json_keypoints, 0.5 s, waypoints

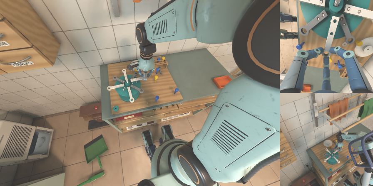R 405 72 153, 0 0 -100, 95 -30 0, 20, tips 0 -17 147, 15 9 147, -16 10 146. Base. Camera 54 194 596, 48 -12 -87, -25 -97 0
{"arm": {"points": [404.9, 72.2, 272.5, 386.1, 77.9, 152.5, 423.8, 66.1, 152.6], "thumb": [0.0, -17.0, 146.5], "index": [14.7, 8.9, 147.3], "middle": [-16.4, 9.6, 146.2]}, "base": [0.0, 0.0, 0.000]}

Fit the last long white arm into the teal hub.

{"arm": {"points": [404.1, 70.1, 263.1, 392.8, 74.9, 143.1, 416.6, 67.7, 143.1], "thumb": [0.0, -7.1, 142.1], "index": [1.7, 1.1, 139.9], "middle": [-4.3, 2.8, 140.3]}, "base": [-0.1, 0.0, 0.000]}
